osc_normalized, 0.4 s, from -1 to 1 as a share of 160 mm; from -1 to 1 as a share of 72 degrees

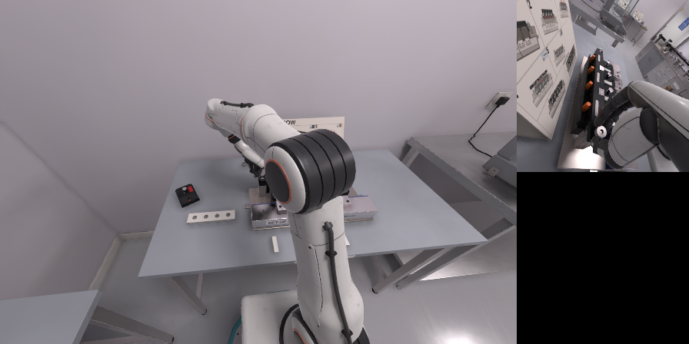R 559 81 954, 1 0 -100, -34 -94 0, 22, tips 23 47 174, 33 87 178, 9 94 178, -15 61 79, -31 59 72. Base. Head -6 42. Camera 25 148 1457, 74 -8 -67, -10 -99 0

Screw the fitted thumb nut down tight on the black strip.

[0.000, 0.000, 0.000, 0.000, 0.000, 0.000, 0.65, 0.007, 0.044, -0.003, 0.016, 0.075, -0.002, -0.001, -0.017, 0.000, 0.000, 0.000, 0.000, 0.000, 0.000, 0.000, 0.000, 0.000, 0.000, 0.000, 0.000]
